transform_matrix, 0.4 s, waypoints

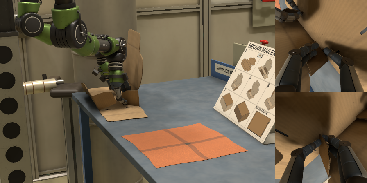R 366 9 23, 33 15 -93, 64 69 33, 0, tips 0 -7 144, 12 8 146, -12 6 145. L 398 176 34, 31 -63 -71, -22 68 -70, 14, tips 0 15 146, 12 -15 147, -12 -18 148. Base. Camera -242 -1759 536, 34 91 -25, 93 -36 -4
right matrix: -0.695 0.640 0.328 0.366 0.707 0.692 0.148 0.009 -0.132 0.335 -0.933 0.023; gripper: 0.000; thumb: 0.000 -0.007 0.144; index: 0.012 0.008 0.146; middle: -0.012 0.006 0.145
left matrix: -0.924 -0.223 0.311 0.398 -0.376 0.682 -0.627 0.176 -0.072 -0.696 -0.714 0.034; gripper: 0.014; thumb: 0.000 0.015 0.146; index: 0.012 -0.015 0.147; middle: -0.012 -0.018 0.148
base: 0.000 0.000 0.000

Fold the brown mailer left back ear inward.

right matrix: -0.699 0.641 0.316 0.365 0.704 0.693 0.152 0.009 -0.121 0.329 -0.937 0.018; thumb: 0.000 0.002 0.141; index: 0.012 -0.010 0.136; middle: -0.012 -0.010 0.137
left matrix: -0.921 -0.227 0.318 0.400 -0.384 0.680 -0.625 0.175 -0.074 -0.697 -0.713 0.034; gripper: 0.015; thumb: 0.000 0.016 0.146; middle: -0.012 -0.017 0.147
